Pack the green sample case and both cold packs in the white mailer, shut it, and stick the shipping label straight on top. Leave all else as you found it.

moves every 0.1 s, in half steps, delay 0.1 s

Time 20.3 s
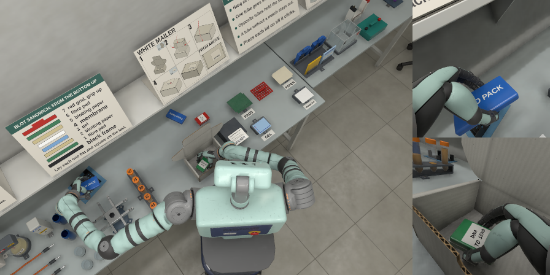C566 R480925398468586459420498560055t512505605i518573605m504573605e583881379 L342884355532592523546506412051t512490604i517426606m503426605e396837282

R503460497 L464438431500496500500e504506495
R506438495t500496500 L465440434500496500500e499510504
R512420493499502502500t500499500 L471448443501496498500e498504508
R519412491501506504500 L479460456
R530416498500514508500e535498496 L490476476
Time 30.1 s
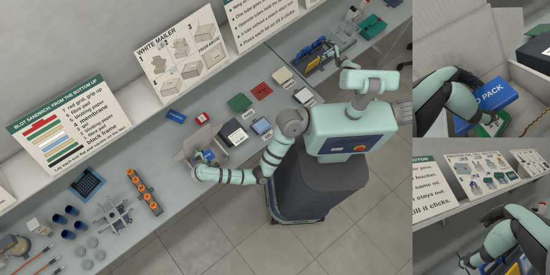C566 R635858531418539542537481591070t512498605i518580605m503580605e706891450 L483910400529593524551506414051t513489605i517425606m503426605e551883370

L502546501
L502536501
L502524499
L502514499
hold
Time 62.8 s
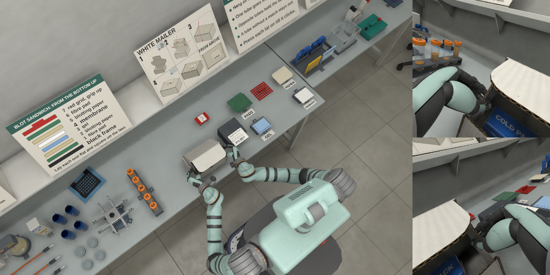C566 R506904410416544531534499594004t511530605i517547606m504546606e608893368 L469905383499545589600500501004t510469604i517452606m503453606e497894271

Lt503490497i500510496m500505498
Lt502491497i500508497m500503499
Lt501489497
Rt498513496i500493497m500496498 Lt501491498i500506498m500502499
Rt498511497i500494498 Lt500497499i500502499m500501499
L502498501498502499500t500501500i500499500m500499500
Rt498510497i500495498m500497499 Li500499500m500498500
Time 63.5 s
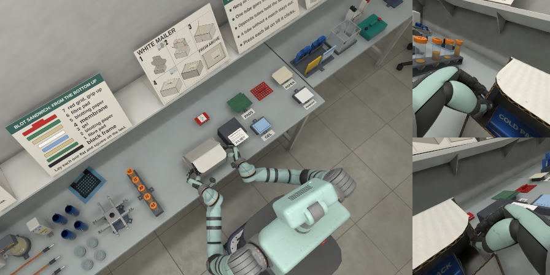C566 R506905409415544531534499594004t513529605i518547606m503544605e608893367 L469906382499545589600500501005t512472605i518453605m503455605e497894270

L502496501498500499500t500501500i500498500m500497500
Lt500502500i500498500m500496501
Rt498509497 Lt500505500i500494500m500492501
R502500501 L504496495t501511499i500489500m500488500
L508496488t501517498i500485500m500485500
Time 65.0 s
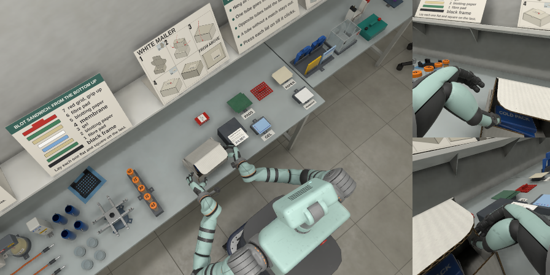C566 R506905410415544530533499594002t512531605i518547605m503545606e608893368 L477887371520560577592516464055t512495605i518427605m503427605e473879258

L509454540483542514500
L510466551483540514500
L511478562483540514500
Rt500508498 L513488569484538512500
L512500560487530509500
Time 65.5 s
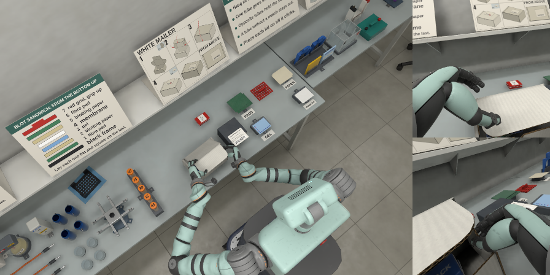C566 R506905410415544530533499594002t512531605i518547605m503545606e608893367 L480879384536575555568519429055t512495605i518427605m503427605e456859275

L510512545492520506500
L505518524495510503500
L502518507e499498510
L502508501
hold
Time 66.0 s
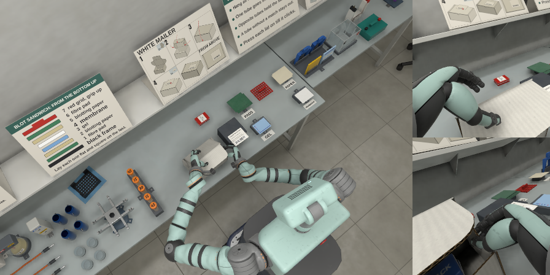C566 R506905410415544530533499594002t512531605i518547606m503545606e609893367 L481884392540580545557517420055t512495605i518427605m503427605e455856282

hold
Rt500504499i500497499m500498499
R502498501501500502500t500501500i500501500m500501500
Rt500499500
R502498499499498502500t500498500i500501500m500502500
Rt500498500i500502500m500503500
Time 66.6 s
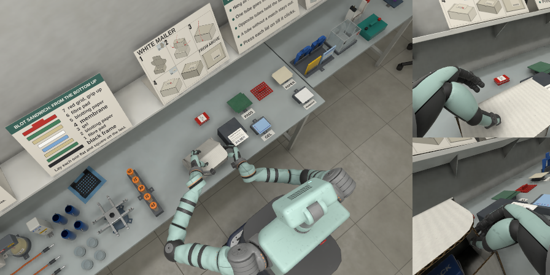C566 R506905410415543531533499594005t512530605i518549606m503546606e609893368 L481884392540580545557517420055t512495605i518427605m503427605e455856282

Rt500497500i500503500m500503500
R506498493t500493500i500508500m500510500 L502498499
R512496487t500489500i500511500m500513500 L505498497
R522494473t500491499 L508502494501494502500
R532492463t500495499 L510506493503490503500
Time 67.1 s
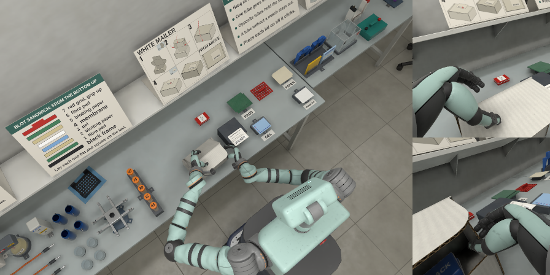C566 R509905407415543530533500595027t512520605i518559606m503559606e612894365 L482884391538580546559518421055t513495605i518427605m503427605e456858281

R534494462i499501500e527514458 L510512495505492504500
R531494472502500501500e526510460 L505518497507494504500
R537492502509496498500e536504484 L499524502508496507500
R548490537516492494500e551498503 L496528507511498512500
R567488563527484487500e574486532 L493528510515500513500
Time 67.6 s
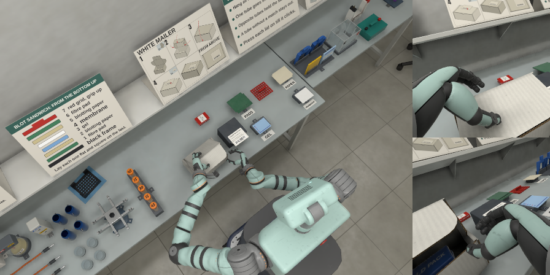C566 R518904403414542530531495595030t512518604i517561606m503561606e622896359 L482889391532578553562525425055t513495605i518427605m503427605e461866279

R580486574535478479500e597466568 L493526508516500515500t499499500
R578486569538474476500e597448583 L497524503520500518500
R569490558537472473500e586434582 L499520498522500519500
R557492548536470471500e574426576 L498520493523500519500
R547494539536468471500e561424568 L498522491523500519500t498499500
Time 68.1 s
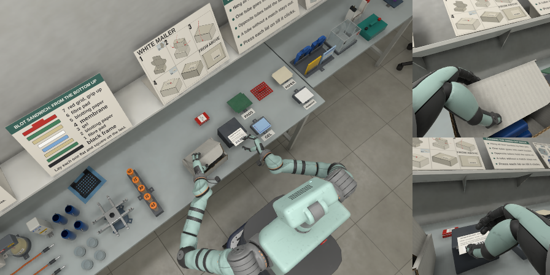C566 R538902420419552525503460591030t512518604i517560606m503561606e647881379 L481896393521572566556547432055t514495605i518427605m503426605e470877274

R539498530534466470500 L503524488523498519500t497499500
R533500524532464468500 L508524486522498517500
R525502516530462469500 L508522486519500514500
R520502510529460471500 L508520486512500510500
R513504504529458471500 L508514488501498502500t497499500m500503500
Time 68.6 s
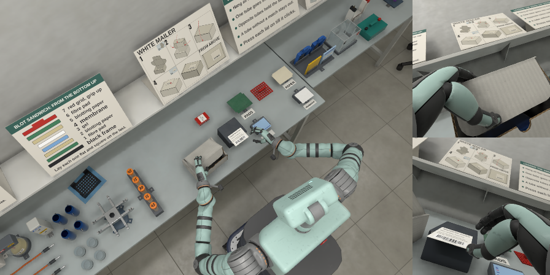C566 R547903427429568518459440568030t512518604i517560606m503561606e657863392 L482902390511560579547567443057t513495605i518426605m503425605e488890268

R509504498529456473500 L505506491491498495500t499496500i500502500m500502500
R504504495533452472500 L502498494483498489500t500494500i500505500m500504499
R500506492540448470500 L501494496478498483500t501496500
R500508492533452479500 L501492496476498483500m500505500e435454514
R502508492522456488500 L501492496476500483500m500503500
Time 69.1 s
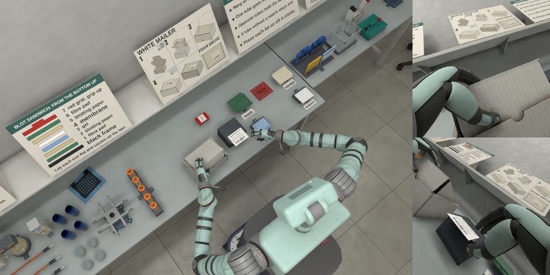C566 R549906427443581513421442519030t512518604i517560606m503561606e657866389 L483903389515569571554554435054t513492605i518428605m504424605e476883270

R500508492517456499500 L501494496477500481500t500499500i500501500
R498506491516458511500 L501496496477500481500
R498506493514464523500 L501498496477500481500t499505500i500498500
R501506496513470533500 L504500495477500481500m499504500
R504504499516480544500 L504502495477500481500
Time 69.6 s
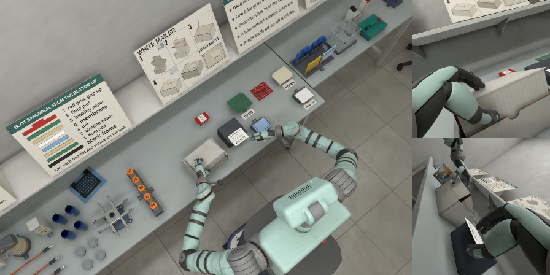C566 R549908426430571503430432477030t512518604i517560606m503561606e647877384 L484903388529580552562526426055t513493605i518428605m504424605e466873275

R504502501516490551500 L504504495477500481500m499505500
R506502502514500546500 L501508496480500482500m499506500
R504500501511508534500 L501512496484500485500m499506500
R502498501508508517500 L501510496486500490500m499506500
R501498498 L503506497492500493500
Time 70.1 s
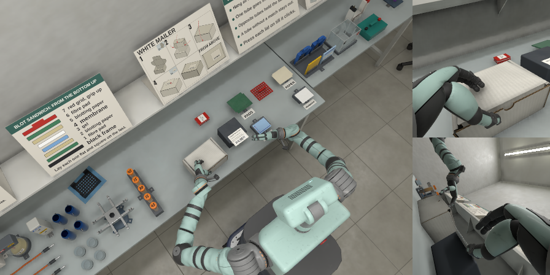C566 R550908427410542509457415468030t512518604i517560606m503561606e639885378 L485906387541583538564504423055t513495605i518428605m504427605e462867280

R501498498500500500500 L503498497495500496500
L501488496m499502500e491486504
L494472492502500501500m499500500
L485458481507498504500m500497500
L475452465512494508500m501497500
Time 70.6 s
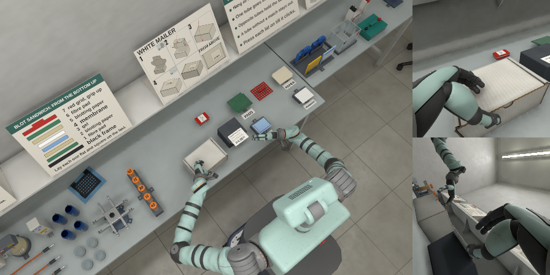C566 R550909427410542509458415468030t512518604i517560606m503561606e638885378 L484902385542583537564502423053t513495605i518428605m502430605e459864278

L464452452518492509500m501497500
L464460452518494509500
L470470460514496508500
L484484477
L496494493
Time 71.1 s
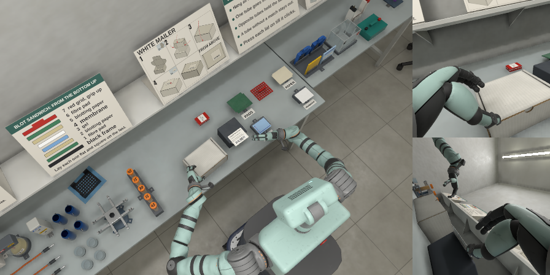C566 R550908427410542509458415468030t512518604i517560606m503561606e638885378 L475892375533580550568517428055t513495605i518428605m503427605e458862264

hold
hold
R491500502t500503500i500496499m500496499 L502498499502500501500t500498500i500503500m500503500
R480506505t500505500i500494499m500494499 Lt500493500i500508500m500508500
R472508509i500495500 Lt500489500i500512500m500512500
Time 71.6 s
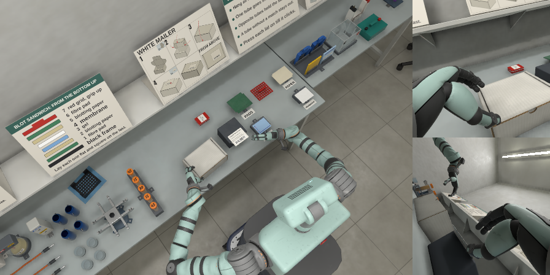C566 R547909428410542509458415468025t512520604i517557605m503558605e636885379 L475892375533580551567518428050t513493605i518431605m503430605e458862263

R469508512500498500500t500501500i501500500m501500500 Lt500489500i500512500m500512500
R471504514t501505499i500498500m500499500 Lt500489500i500505500m500505500
R475500515t500501500i500499500 Lt500497500i500504500m500505500
R480498511t500502500i500498500m500499500 Lt500496500
R485498508t501507498i500495498m500497499 Lt500497499i500504499
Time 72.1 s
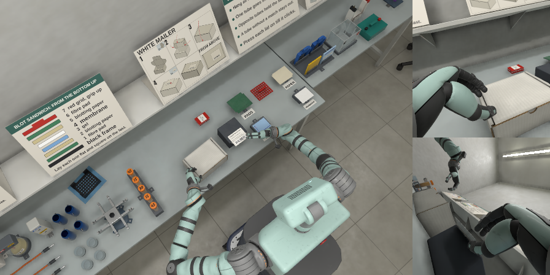C566 R540911432409541508458415468018t513524604i518555605m503555605e627884384 L475892375533580551567518428027t513481605i518441605m503441605e458862263

Rt500501500i500499500m500499500 Lt500498500i500501500
Rt500504499i500497499m500498499 Lt500499500
Rt499496501i500503501m500501501
L501496498
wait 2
R500496500
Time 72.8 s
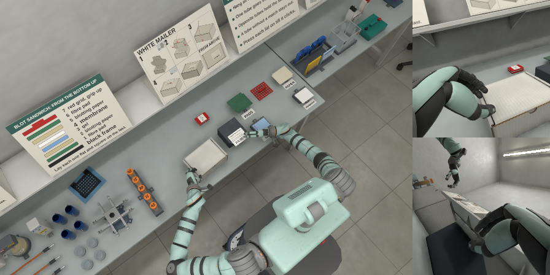C566 R539911433409542508458415468018t512524604i518554605m503555605e626884385 L475892375533580551567518428023t513479605i518443605m503443605e458862263

hold
R502496499
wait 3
Rt500504500i500496500m500495500
hold
Rt500504500i500495500m500494500
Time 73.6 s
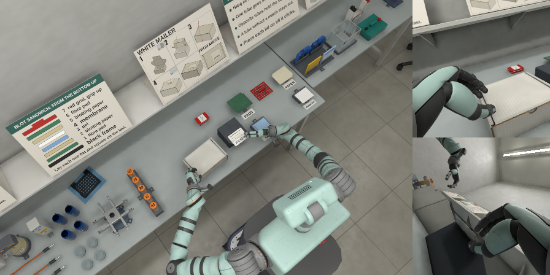C566 R539911433409542508458415468015t512525604i518553605m503553606e626884385 L475892375533580551567518428023t513479605i518443605m503443605e458862263

Rt500504500i500495500m500494499
Ri500495500m500494500
Rt500503500i500495500m500495500
Rt500504500i500495500m500496500
Rt500501500i500497500m500499500
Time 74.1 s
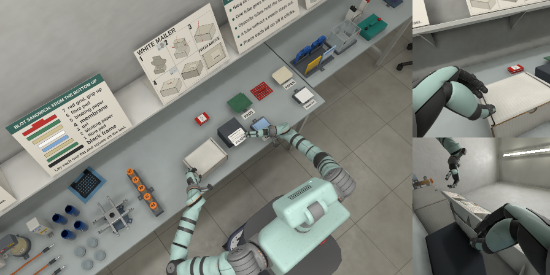C566 R539911433409542508458415468003t513530604i518546606m503544606e626884385 L475892375533580551567518428023t513479605i518443605m503443605e458862263

Rt501504498i500497498m500499499
Rt501508497i499495497m500498498
Rt501510496i499495497
Rt501508497
R501494498i500494498
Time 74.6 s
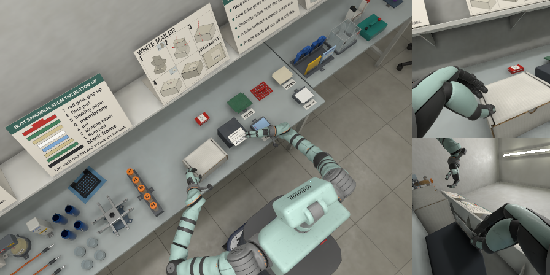C566 R539911433409542508458415468000t513533603i517544605m503542604e626884385 L475892375533580551567518428023t513479605i518443605m503443605e458862263

R499490498t501507498m501498499
R499484496
R497478495
R494476492m500497499
R494472492
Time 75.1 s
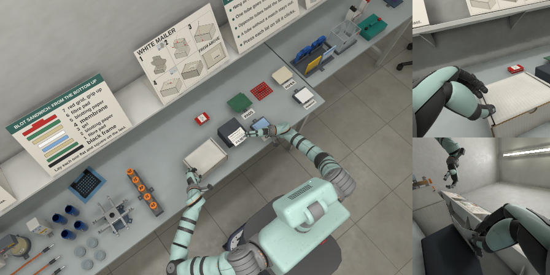C566 R538908432410542508458415467000t513533603i518543605m504542604e628884384 L475892375533580551567518428023t513479605i518443605m503443605e458862263

R494470492
R495468490t499509497
R493464490i500497499
R489466486
R486466485m500497499
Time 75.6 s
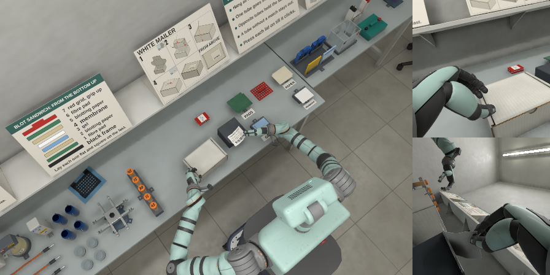C566 R535900430410542508458415467000t514533604i518543605m504541604e630884383 L475892375533580551567518428023t513479605i518443605m503443605e458862263

R484464485t499508497i499496498
R480462484e497504495
R473460478
R463462470
R449470462
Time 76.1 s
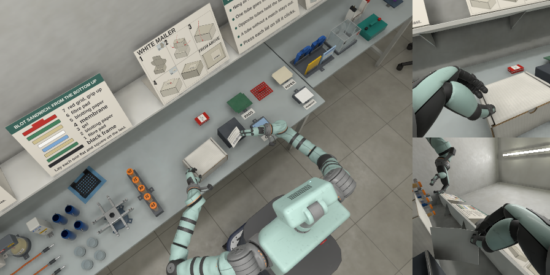C566 R529891425410542508458415468000t514533604i517543604m504541604e630885382 L475892375533580551567518428023t513479605i518443605m503443605e458862263

R436480454500498500500
R427488449500496500500
R424490446500496500500
R426492447500496500500t498508497i500496499m500497498
R426492447499496502500
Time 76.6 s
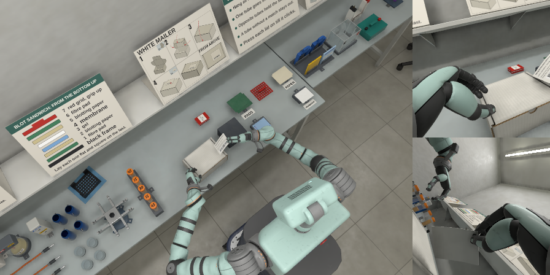C566 R509887412409542506458415467000t514533604i517543604m504541604e618887382 L475892375533580551567518428023t513479605i518443605m503443605e458862263

R426492447500496500500
R434492454
R449494462500498500500e452502486
R467494476
R489494488
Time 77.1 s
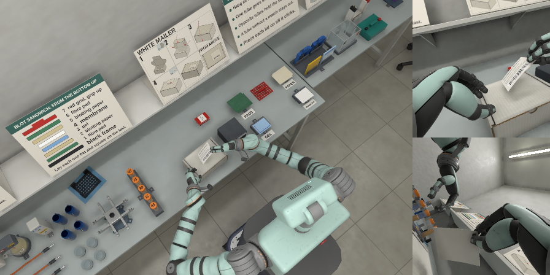C566 R491886400409542503460415466000t513533604i517543605m503541604e605887379 L474892375533580551567518428023t513479605i518443605m503443605e458862263

hold
R504498501
Rt497508497m501496498
hold
hold
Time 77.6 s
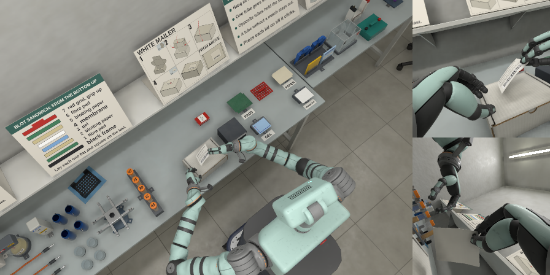C566 R490886400409542503460415466000t513533604i517543605m504541604e605887379 L475892375533580551567518428023t513479605i518443605m503443605e458862263

R502500499507494504500
R504504499513488506500
R504508499516484509500
R504512501522480511500
R504512501524478511500
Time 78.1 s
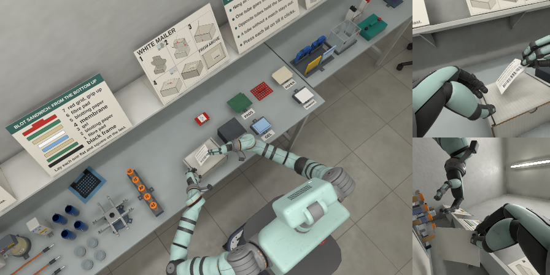C566 R490888400407536497470419450000t513533604i517543605m504541604e601885381 L475892375533580551567518428023t513479605i518443605m503443605e458862263

R504510499522480511500
R504508499518482509500
R504504501515486506500
R502500501
R502498499502498501500
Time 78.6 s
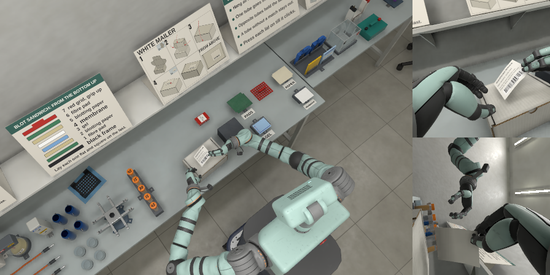C566 R490891400405530489484426435000t513533604i517543605m504541604e596880386 L475892375533580551567518428023t513479605i518443605m503443605e458862263

hold
hold
R502504499503500497500 L504504514500498500500
R502512499506498493500 L506510531
R504516501506498495500 L510512545
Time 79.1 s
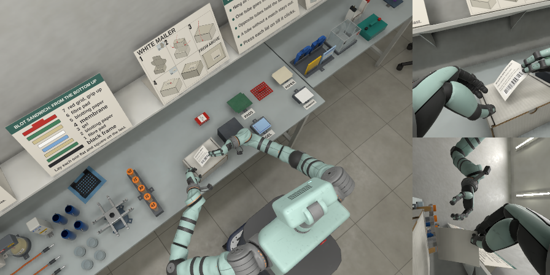C566 R491892399406532489483427434000t513533604i517543605m504541604e596880386 L475893377533580551568518429023t513479605i518443605m503443605e459864267

R506518502505500497500 L512516551499498502500
R509518505t496507497 L511518555
R512518508 L511518555502498501500e517514557
R514518508 L513518550
R512518508 L511520541
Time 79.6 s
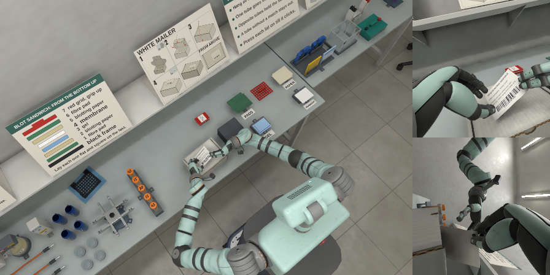C566 R492898401406534489482429432000t512533604i517543605m504541604e596879387 L477899392532580551569518430023t513479605i518443605m503443605e464869281

R508514507 L509524528
R507510504 L506524514
L505522506
R502498499 L504520501
L502516499
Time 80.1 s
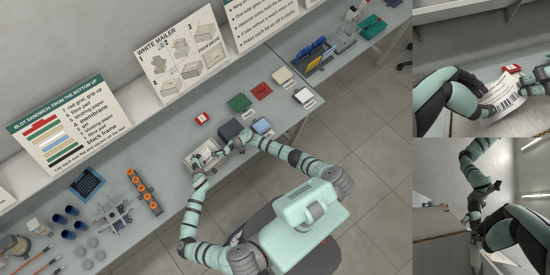C566 R494901403406534489482429432000t512533604i517543605m504541604e595879387 L479906398532580552569518430023t513479605i518443605m503443605e468872285

L502512499500498500500
L502510499
hold
Lt498501500
Lt497502500
